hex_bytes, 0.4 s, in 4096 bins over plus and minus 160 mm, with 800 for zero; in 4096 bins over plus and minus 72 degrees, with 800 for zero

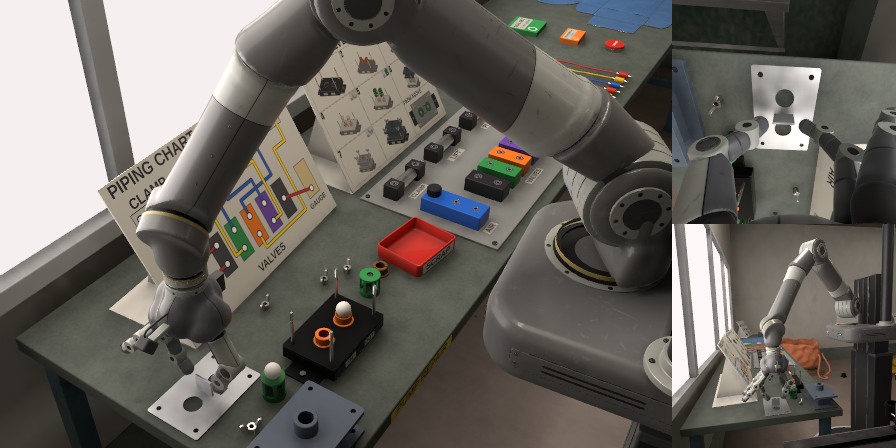R -204 842 758, 0 100 0, -83 0 55, 41, tips 0 -33 176, 30 123 159, 0 31 178, -30 122 159. Camera 1671, 0 60 80, 100 0 0

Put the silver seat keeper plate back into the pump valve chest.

800804883800800800CE58008328028007F48078007BB7FB800800800
